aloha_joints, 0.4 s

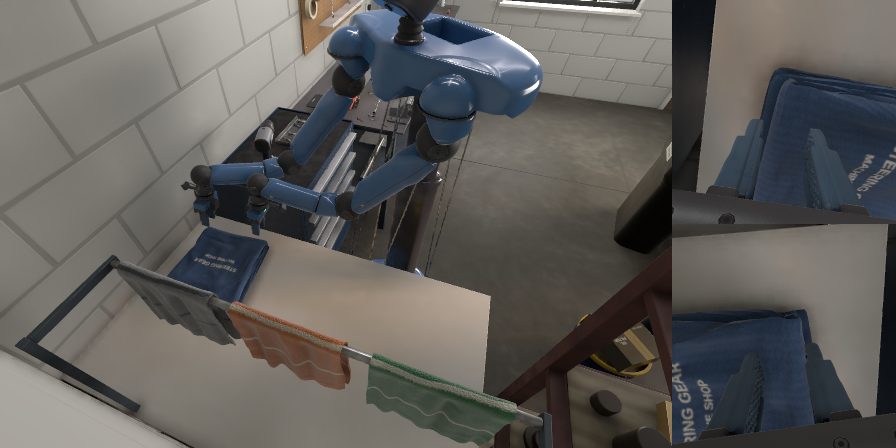R joints 10 35 68 -3 -93 -146, 667 -333 954, 17 -8 -98, -70 -71 -6, 36. L joints -43 34 71 -3 -95 -3, 515 -181 953, 16 -8 -98, 71 70 5, 36. Torso joints 745. Base. Camera 688 718 1902, -34 -59 -74, -85 52 -2
[-0.757, 0.592, 1.231, -0.047, -1.649, -0.046, 0.38, 0.176, 0.619, 1.186, -0.054, -1.622, -2.540, 0.39, 0.745, 0.000, 0.000, 0.000]

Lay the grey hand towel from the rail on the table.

[-0.759, 0.599, 1.235, -0.062, -1.664, -0.049, 0.38, 0.176, 0.624, 1.189, -0.048, -1.628, -2.539, 0.39, 0.745, 0.000, 0.000, 0.000]
